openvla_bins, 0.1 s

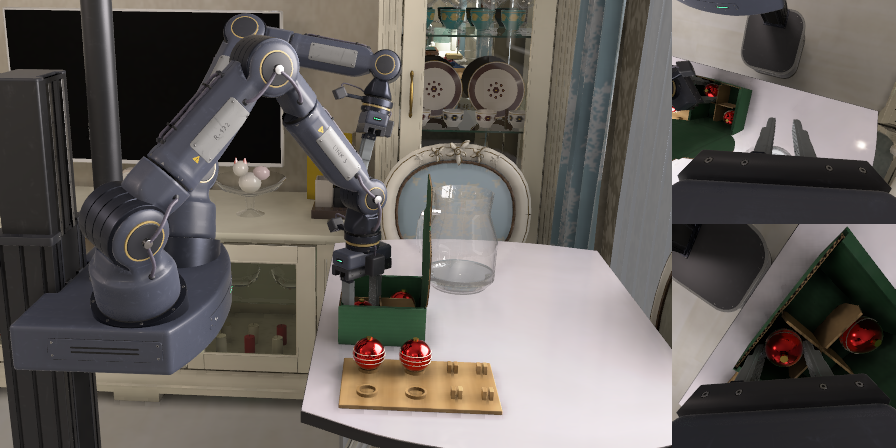R 49 159 1569, -1 96 29, 75 -18 63, 54. L 56 -125 1801, -23 97 8, -12 -11 99, 24. Base. Camera 1413, 1 -96 -29

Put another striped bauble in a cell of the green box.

128 129 128 128 128 128 160 128 128 128 128 128 128 55 128 128 128
